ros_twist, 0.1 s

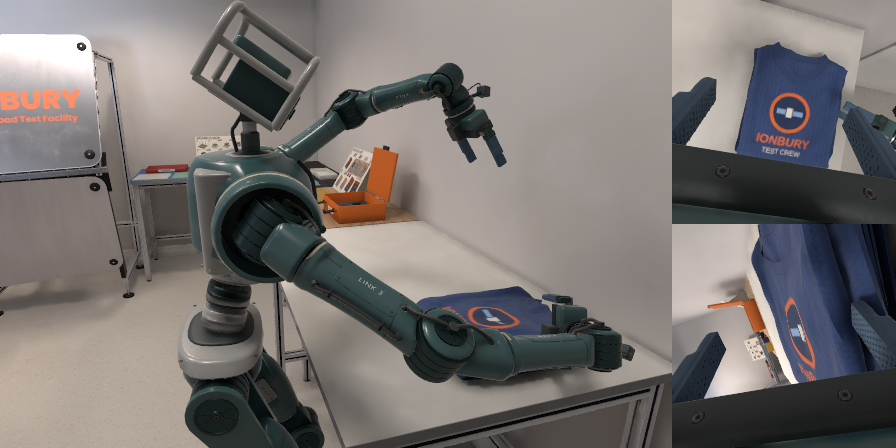R 630 -180 111, 27 90 -34, -10 -32 -94, 110. L 575 44 440, 53 -2 -85, 7 -100 6, 110. Base. Camera 30 -895 581, 18 94 -28, 98 -19 -1

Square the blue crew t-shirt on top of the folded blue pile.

right_twist: {linear: {x: -0.001, y: 0.025, z: 0.001}, angular: {x: 0.00, y: 0.00, z: 0.00}}
right_gripper: {position: 0.110}
left_twist: {linear: {x: 0.000, y: 0.000, z: 0.000}, angular: {x: 0.00, y: 0.00, z: 0.00}}
left_gripper: {position: 0.110}
cmd_vel: {linear: {x: 0.000, y: 0.000}, angular: {z: 0.00}}
